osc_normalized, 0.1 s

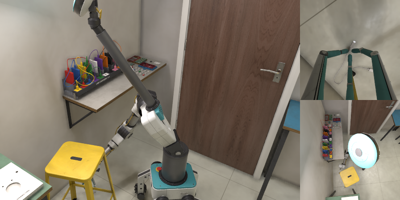R 608 -208 48, 0 0 -100, 8 100 0, 12, tips 0 -12 199, 11 6 199, -11 6 199. Base. Camera 324 1204 1737, -10 -85 -52, -100 9 4

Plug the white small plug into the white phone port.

[0.007, -0.002, -0.057, 0.000, 0.000, 0.000, 0.86, 0.000, 0.000, 0.000, 0.000, 0.000, 0.000, 0.000, 0.000, 0.000, 0.000, 0.000, 0.000]
